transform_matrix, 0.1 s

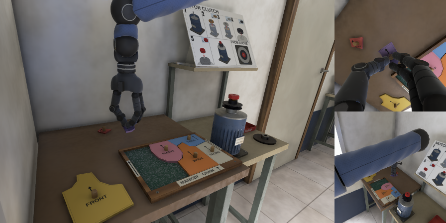R 873 -127 76, 0 -2 -100, -90 -44 1, 1, tips 0 -13 177, 15 14 179, -15 7 176. Camera 383 280 337, 57 -75 -32, -78 -62 6
matrix: 0.443 -0.897 0.000 0.873 -0.896 -0.443 -0.017 -0.127 0.015 0.008 -1.000 0.076; gripper: 0.001; thumb: 0.000 -0.013 0.177; index: 0.015 0.014 0.179; middle: -0.015 0.007 0.176

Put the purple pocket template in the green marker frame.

matrix: 0.483 -0.876 -0.019 0.825 -0.876 -0.483 -0.018 -0.095 0.007 0.025 -1.000 0.076; gripper: 0.000; thumb: 0.000 -0.007 0.175; index: 0.015 0.006 0.176; middle: -0.015 0.007 0.177
